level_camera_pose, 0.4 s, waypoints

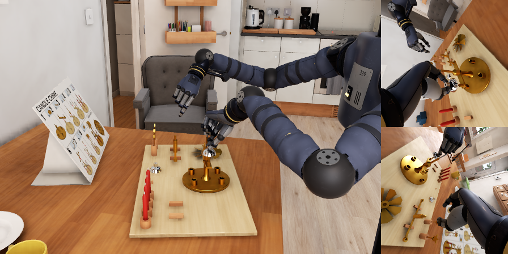R -26 407 1256, -43 90 -3, -10 -8 -99, 19, tips 15 23 124, 16 70 125, 7 43 75, -10 40 66, -21 39 59. L 63 430 1006, -46 89 -2, 17 7 -98, 2, tips 15 -35 124, 16 -58 126, 7 -45 62, -10 -43 55, -22 -42 50. Base. Camera 592, 0 35 94, 100 -1 0
R493602564457590497490492401019t500500500i500500500m500500500r500500500l500500500 L516608502454589498517507402002t500500500i500500500m500500500r500500500l500500500 B500500500

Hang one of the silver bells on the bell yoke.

L516609501455589501518509402000t502489497i502510497r500501500
